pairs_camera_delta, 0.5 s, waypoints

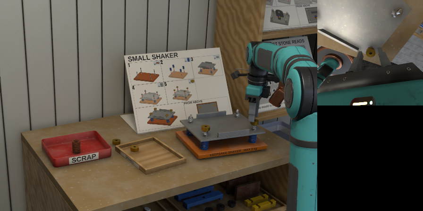R 331 36 1706, -3 93 37, 40 -32 86, 43. Camera 762, 3 -93 -36

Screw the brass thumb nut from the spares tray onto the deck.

position x=-142 y=-14 z=+1 rotation rx=+1.1 ry=-40.0 rz=-15.5
